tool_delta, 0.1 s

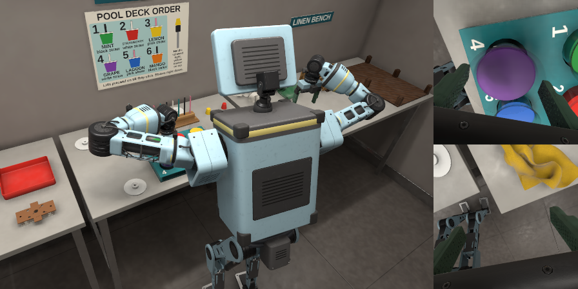R 512 822 1351, 0 100 0, 93 0 38, 110. L -143 971 1080, 0 100 1, -13 -1 99, 91. Base. Camera 1086, 5 64 76, 100 -9 0

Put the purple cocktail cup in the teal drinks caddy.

R500500500 L500501517500500500489 B500500500
